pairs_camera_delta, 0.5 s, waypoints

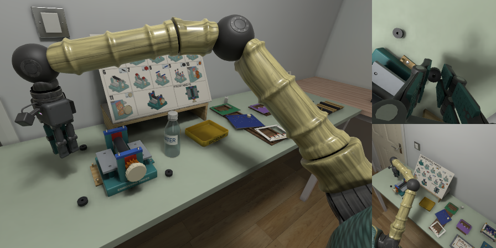R -346 65 544, -4 87 49, -85 -29 44, 21. Base. Camera 458, 5 -87 -49

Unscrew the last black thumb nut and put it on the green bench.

position x=-4 y=+70 z=+39 rotation rx=-1.2 ry=+21.4 rz=+12.4 grip=-9 | base forward=+0 left=+0 turn_left=+0.0
